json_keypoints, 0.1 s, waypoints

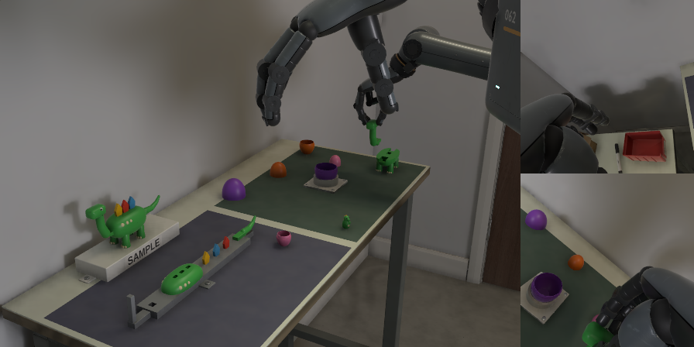R 186 -613 154, 0 2 -100, 85 -52 -1, 16, tips 16 30 124, 25 63 125, 6 63 124, -14 43 57. L 468 276 456, 0 0 -100, -100 0 0, 96, tips 17 13 122, 29 -106 123, 6 -107 125, -18 -107 121. Base. Camera 585 879 631, -7 -92 -38, -100 8 0
{"right": {"points": [186.3, -615.8, 273.9, 170.9, -603.5, 154.2, 201.8, -622.4, 153.7], "thumb": [16.1, 30.2, 123.6], "index": [24.9, 62.8, 124.8], "middle": [5.6, 63.0, 124.4], "ring": [-13.6, 43.3, 56.7]}, "left": {"points": [467.9, 275.6, 576.2, 409.9, 275.6, 456.2, 525.9, 275.6, 456.2], "thumb": [16.9, 12.7, 121.9], "index": [29.1, -106.0, 123.5], "middle": [5.6, -106.9, 124.6], "ring": [-18.0, -107.0, 121.0]}, "base": [0.0, 0.0, 0.000]}

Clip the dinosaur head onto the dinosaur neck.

{"right": {"points": [173.4, -604.8, 259.0, 164.2, -596.6, 139.2, 182.4, -607.7, 138.9], "thumb": [19.2, 54.5, 114.8], "index": [24.0, 49.7, 120.3], "middle": [5.6, 49.8, 118.5], "ring": [-13.5, 43.3, 56.8]}, "left": {"points": [468.4, 275.7, 575.6, 410.4, 275.7, 455.6, 526.4, 275.7, 455.5]}}
